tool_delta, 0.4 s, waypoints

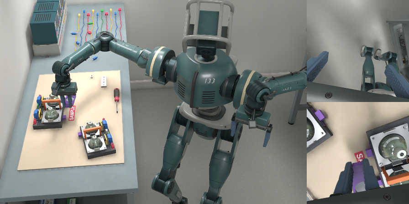R -424 1221 1552, 1 100 0, -100 0 3, 19. L 339 1015 1091, 0 100 0, -88 0 48, 110. Base. Camera 1339, 0 61 79, 100 1 0

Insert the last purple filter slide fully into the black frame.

R614494499500501570492 L500500500 B500500500
